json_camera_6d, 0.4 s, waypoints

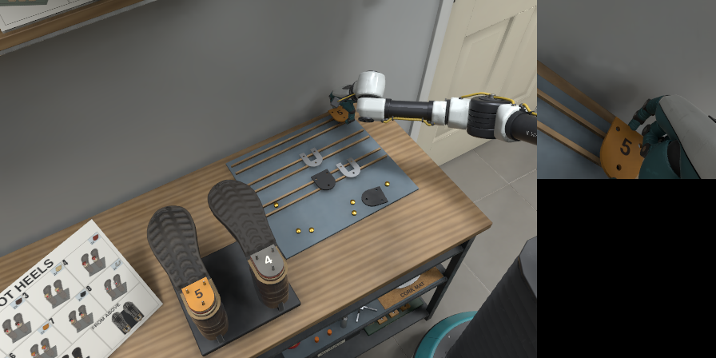R 232 -205 1538, 7 59 80, -47 -69 55, 39, tips 16 12 119, 15 87 120, 6 43 65, -10 40 58, -21 40 53. Base. Camera 1956, -7 -59 -81
{"arm": {"position": [0.232, -0.205, 1.538], "rotation": [-0.877, 0.421, -0.230, -0.474, -0.687, 0.551], "gripper": 0.039, "thumb": [0.016, 0.012, 0.119], "index": [0.015, 0.087, 0.120], "middle": [0.006, 0.043, 0.065], "ring": [-0.010, 0.040, 0.058], "little": [-0.021, 0.040, 0.053]}, "base": [0.000, 0.000, 0.000]}

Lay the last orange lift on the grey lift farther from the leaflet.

{"arm": {"position": [0.232, -0.211, 1.529], "rotation": [-0.878, 0.420, -0.230, -0.473, -0.686, 0.552], "gripper": 0.024, "thumb": [0.015, 0.017, 0.117], "index": [0.016, 0.075, 0.120], "middle": [0.006, 0.044, 0.063], "ring": [-0.010, 0.041, 0.057], "little": [-0.021, 0.041, 0.051]}, "base": [0.000, 0.000, 0.000]}
